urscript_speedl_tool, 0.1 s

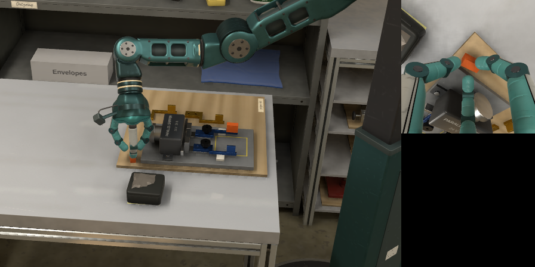R -137 975 1366, 1 100 0, -16 0 99, 25, tips 0 -21 153, 18 10 153, -18 10 153. Base. Camera 1925, 2 56 83, 100 -3 0

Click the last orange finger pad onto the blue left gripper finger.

speedl(in_tool([-0.006, -0.006, 0.062, 0.00, 0.00, 0.00]), a=5)
rq_move(212)
set_thumb([0.000, 0.000, 0.000])
set_index([0.000, 0.000, 0.000])
set_middle([0.000, 0.000, 0.000])
set_base([0.000, 0.000, 0.00])
